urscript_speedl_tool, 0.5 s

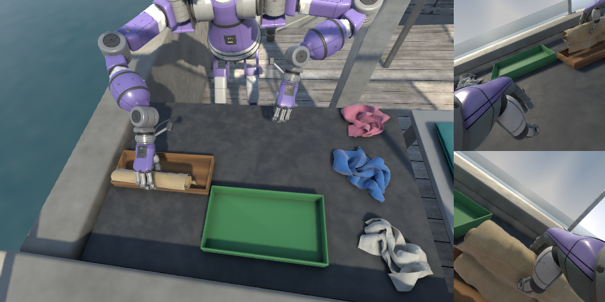R -333 744 362, 0 97 -25, -13 -24 -96, 48, tips 16 16 124, 21 79 126, 4 78 125, -13 76 122. L 115 745 623, -24 97 2, 9 0 100, 32, tips 14 -23 124, 21 -71 126, 4 -71 125, -13 -71 122. Base. Camera 1647, -9 85 52, 99 11 0

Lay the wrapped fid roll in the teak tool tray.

speedl(in_tool([-0.001, -0.006, 0.010, -0.02, 0.00, 0.00]), a=5) # right
rq_move(168) # right
set_thumb([0.000, 0.000, 0.000]) # right
set_index([0.000, 0.000, 0.000]) # right
set_middle([0.000, 0.000, 0.000]) # right
set_ring([0.000, 0.000, 0.000]) # right
speedl(in_tool([0.000, 0.000, 0.000, 0.00, 0.00, 0.00]), a=5) # left
rq_move(169) # left
set_thumb([0.000, 0.000, 0.000]) # left
set_index([0.000, 0.000, 0.000]) # left
set_middle([0.000, 0.000, 0.000]) # left
set_ring([0.000, 0.000, 0.000]) # left
set_base([0.000, 0.000, 0.000])
